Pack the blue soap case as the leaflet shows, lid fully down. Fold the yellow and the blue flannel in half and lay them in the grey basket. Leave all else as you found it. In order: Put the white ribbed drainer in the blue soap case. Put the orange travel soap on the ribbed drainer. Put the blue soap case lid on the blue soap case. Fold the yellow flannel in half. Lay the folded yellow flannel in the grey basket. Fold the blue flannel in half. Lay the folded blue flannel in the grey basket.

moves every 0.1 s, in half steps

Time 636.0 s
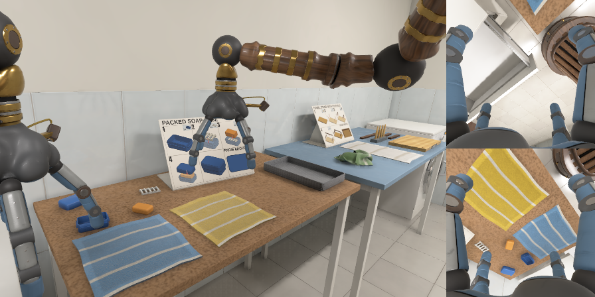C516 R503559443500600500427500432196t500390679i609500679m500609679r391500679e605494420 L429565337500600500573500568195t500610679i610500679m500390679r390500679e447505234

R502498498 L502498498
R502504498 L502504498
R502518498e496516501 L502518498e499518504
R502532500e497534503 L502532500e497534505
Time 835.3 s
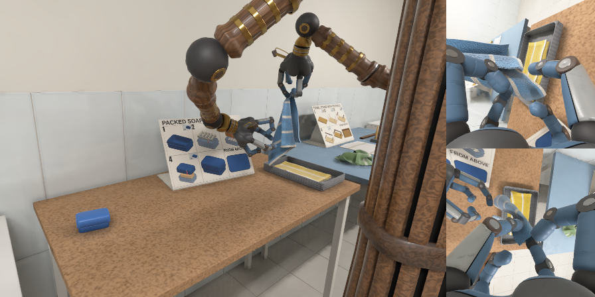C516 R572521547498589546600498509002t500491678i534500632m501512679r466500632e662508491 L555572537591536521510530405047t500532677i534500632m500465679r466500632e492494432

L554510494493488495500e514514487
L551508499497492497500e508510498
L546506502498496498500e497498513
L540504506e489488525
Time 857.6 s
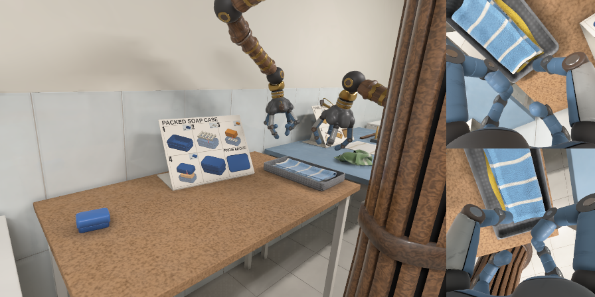C516 R617572542488595530593521471057t500468677i534500632m500545679r466500632e690533443 L576572581520598495426512434056t500542677i534500632m500465679r466500632e504444521

hold
hold
hold
hold
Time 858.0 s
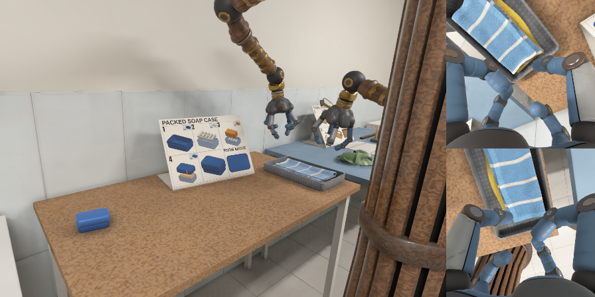C516 R617572542488595530593521471057t500468677i534500632m500545679r466500632e690533443 L576572581520598495426512434056t500542677i534500632m500465679r466500632e504444521

done
